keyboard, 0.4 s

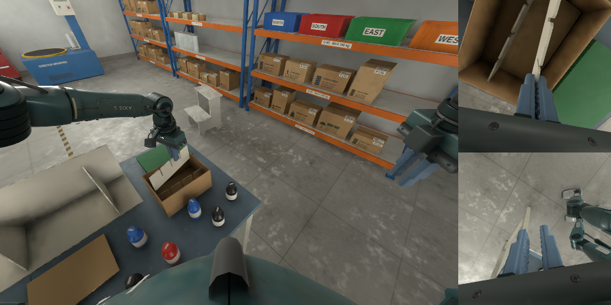R 350 267 219, 0 100 1, 0 1 -100, 16. L -202 442 452, 1 100 -1, -88 1 48, 3. Base. Head 0 43. Camera 587, 0 68 73, 100 0 0

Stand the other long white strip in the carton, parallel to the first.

L> d5 f40 s4 e14 z3
